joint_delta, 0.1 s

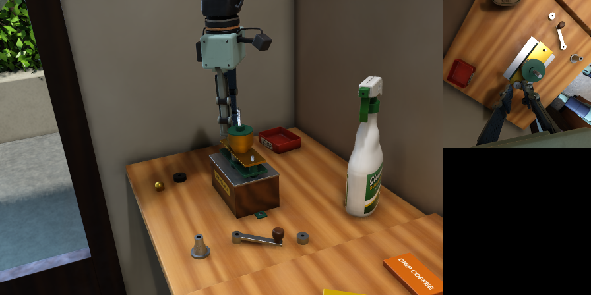R joints 19 42 46 91 -33 62 -100, 549 119 142, 0 0 -100, -69 -72 0, 26. Torso joints 240. Base. Camera 195 -597 466, 38 82 -43, 89 -45 -7

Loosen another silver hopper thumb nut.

R464478441500544484767500
